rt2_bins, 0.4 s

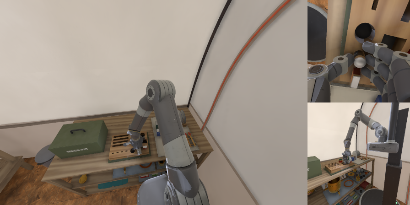R 467 147 80, 3 -1 -100, 100 6 3, 21, tips 0 -21 175, 30 16 176, 0 23 179, -30 17 177. Base. Camera 22 134 959, 74 -21 -64, -27 -96 0

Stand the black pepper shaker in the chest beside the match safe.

0 128 128 128 128 128 128 220 128 123 129 128 128 128 128 137 130 128 128 128 128 128 128
